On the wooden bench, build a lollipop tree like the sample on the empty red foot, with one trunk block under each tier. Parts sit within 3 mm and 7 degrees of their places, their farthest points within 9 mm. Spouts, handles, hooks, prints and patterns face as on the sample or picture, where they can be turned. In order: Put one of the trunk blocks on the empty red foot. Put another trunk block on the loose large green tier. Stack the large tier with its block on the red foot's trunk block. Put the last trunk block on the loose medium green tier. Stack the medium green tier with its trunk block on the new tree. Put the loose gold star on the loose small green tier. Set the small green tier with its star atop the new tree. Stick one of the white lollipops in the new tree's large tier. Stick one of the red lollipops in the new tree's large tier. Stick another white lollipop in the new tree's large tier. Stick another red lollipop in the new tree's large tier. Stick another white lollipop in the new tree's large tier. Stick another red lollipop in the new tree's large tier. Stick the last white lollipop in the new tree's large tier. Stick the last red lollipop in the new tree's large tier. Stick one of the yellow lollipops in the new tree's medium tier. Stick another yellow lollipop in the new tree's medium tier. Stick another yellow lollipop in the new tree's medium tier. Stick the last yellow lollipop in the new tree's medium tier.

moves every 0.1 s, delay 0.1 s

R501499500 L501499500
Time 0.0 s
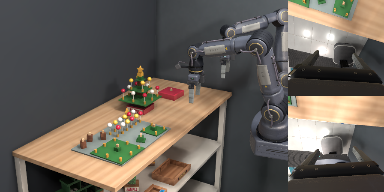C520 R609672801500600500537500593110e684598819 L560680731500600500537500593110e619600684

R501497500 L501497500
R501491500e500492500 L501491500e500492500
R501483499e500483500 L501483500e500483500
R501475499e500477500 L501475500e500477500
R501474500e500478500 L501473499e500478500
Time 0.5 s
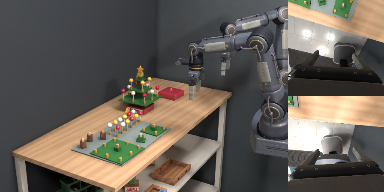C520 R609667801500600500537500593110e684595819 L560675731500600500537500593110e620597684

R501474500e500478500 L501474499e501478500
R501477500e500478500 L501476500e500478500
R501478500e500478500 L501478500e499478500
R501478500e500478500 L501478500e499478500
R501478499e500478500 L501479500e500478500
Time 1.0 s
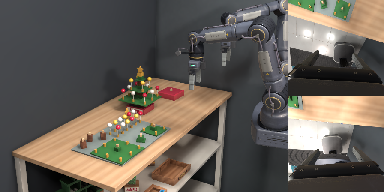C520 R609655801500600500537500593110e684583819 L560662731500600500537500593110e620586684

R501482499e499478500 L501482500e499479501
R501490500e498483500 L501489500e498484501
hold
hold
hold
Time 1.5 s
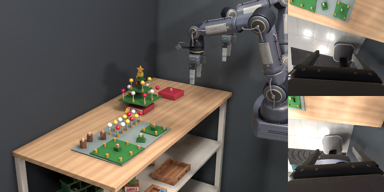C520 R609649801500600500537500593110e683574819 L560656731500600500537500593110e619577684

hold
hold
B500501498
B501503492
B501505484
L501500499 B502508475
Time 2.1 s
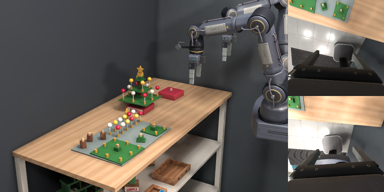C520 R609649802500600500538500592110e684575819 L559656732500600500538500592110e619577685

B502511466
B503514458
R501499499 B504516450
B505518444
B505520438
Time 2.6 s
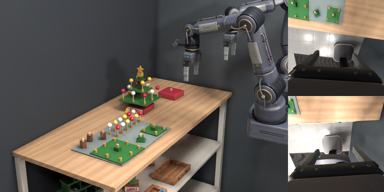C520 R615649806500600500551500586110e690575813 L555656744500600500551500586110e609577688

B505523431
B506524427
B507525422
B507526419
B507528414
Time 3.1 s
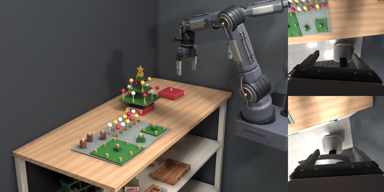C520 R626649811500600500571500570110e700575799 L552656766500600500571500571110e590577698

B508528413
B508528413
B508529410
B508529412
B508528414
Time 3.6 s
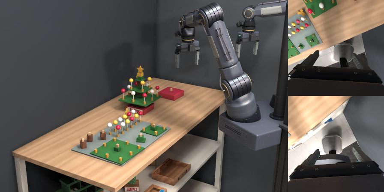C520 R640649813500600500589500545110e707575779 L556656793500600500589500545110e572577717

B507527416
B507525420
B506524424
B506524427
B505522433
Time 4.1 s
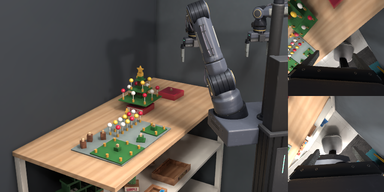C520 R654649812500600500599500517110e709575759 L568656816500600500598500517110e561577739

B505520439
B504517447
B504515453
B503513460
B503511468
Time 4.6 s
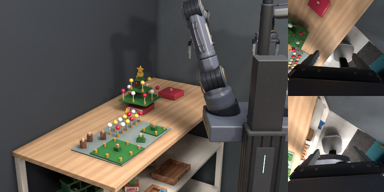C520 R663649808500600500600500497110e706575745 L579656830500600500600500498110e557577756

L500499499 B502508477
B501505485
hold
hold
hold
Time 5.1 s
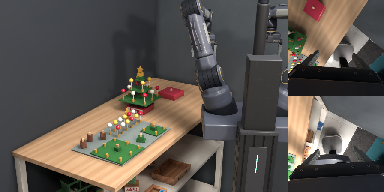C520 R665649807500600500600500491110e704575740 L583656833500600500600500492110e556577763

hold
hold
L493502493500500500460
L485506487500500500460
L471511477500499500460
L462516470
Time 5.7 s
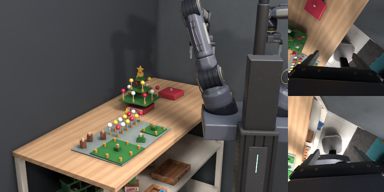C520 R665649807500600500600500491110e704575740 L579658830500600500600500492110e555577760

L456518465500498500460
L456518465500498500460
L455518464500497500466
L455519464500497500500
L455519464500497500500
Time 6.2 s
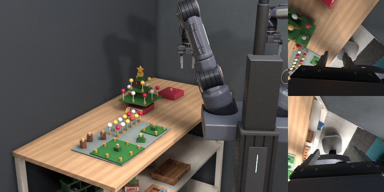C520 R665649807500600500600500491110e704575740 L556668813500600500600500496045e550576744

L456518465500498501500
L456518465500498501500
L455519464500497501500
L456518465500497500500
L455518465500497500500
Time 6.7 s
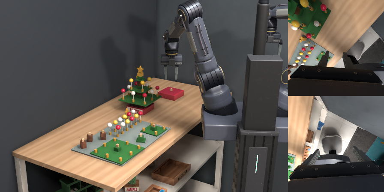C520 R665649807500600500600500491110e704575740 L533678796500600500600500500045e551575734

L455519465
L455519465499498501500
L455519465500497501500
L455518465500497501500
L455519464500497501500
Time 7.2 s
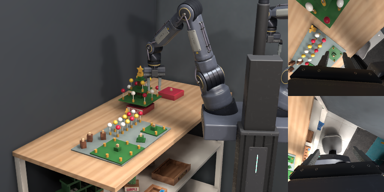C520 R665649807500600500600500491110e704575740 L510688779501600500600499505045e551575738

L455519464
L455519464500498500500
L455519465500498500500
L456518466500498500500
L455519465500498501500
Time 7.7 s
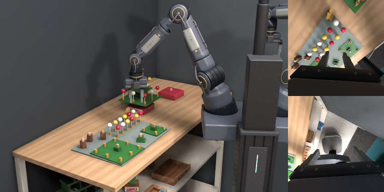C520 R665649807500600500600500491110e704575740 L487698761501600500600499509045e541581755

L455519465500497501500
L456519464
L456518464500498501500
L456518465500498501500
L459517468
